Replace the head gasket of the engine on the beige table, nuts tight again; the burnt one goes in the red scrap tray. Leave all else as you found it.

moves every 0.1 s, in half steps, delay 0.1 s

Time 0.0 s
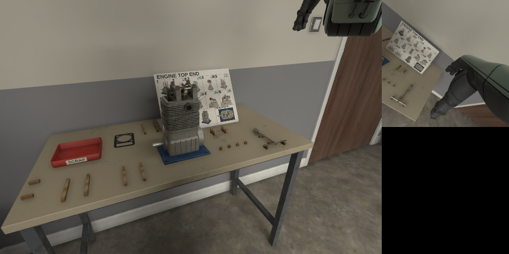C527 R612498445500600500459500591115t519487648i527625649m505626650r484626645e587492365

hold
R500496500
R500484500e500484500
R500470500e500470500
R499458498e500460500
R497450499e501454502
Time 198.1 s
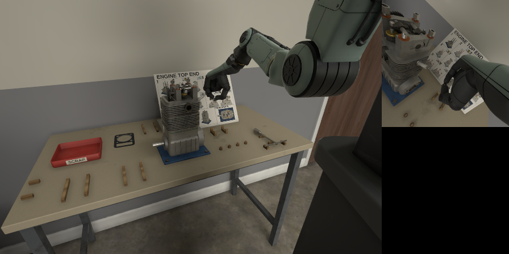C527 R526570445495600498433498574001t523541629i525568631m508554577r486552568e561518342

R517612488503508497500
R518610481502508495500
R519606474502508495500
R518594472502506495500
R513578475502504495500
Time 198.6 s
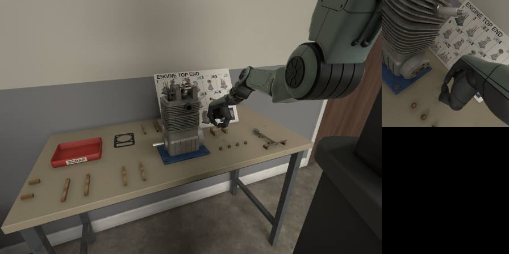C527 R531597443497600499438499578001t523541629i525568631m508554577r486552568e561519340

R508556483
R503536492501502497500
R501522497
R499516498
R500508500
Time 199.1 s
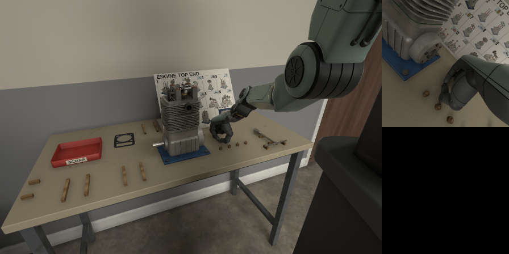C527 R533614438500600500441500580001t523541629i525568631m508554577r486552568e561518340

hold
hold
R500500500
hold
hold
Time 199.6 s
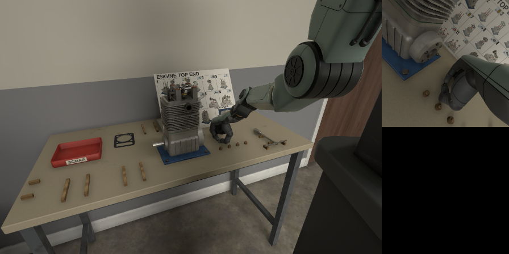C527 R533614439500600500441500580001t523541629i525568631m508554577r486552568e561518341

R500502500
R500500500
hold
hold
hold
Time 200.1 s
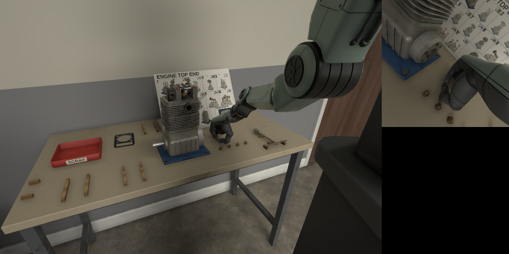C527 R534614439500600500441500580001t523541629i525568631m508554577r486552568e561518341

Rt500504498i500496498m500500499
Rt500501499i500499499m500500499
Rt500499500i500501500m500500501
Rm500500501
Rt500498500i500501500
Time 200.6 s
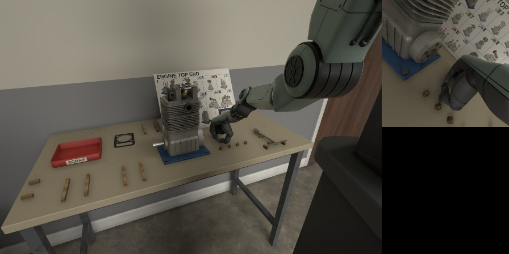C527 R533614439500600500441500580001t523541629i524568631m508554576r486552568e561518341

Ri500502500
Rt500497500i500505500m500499504r500499503
Rt500494500i499508499m500498508r500498507
Rt500494501i499508500m500498509r500497508
Rt500497500i499505500m500500507r500498507
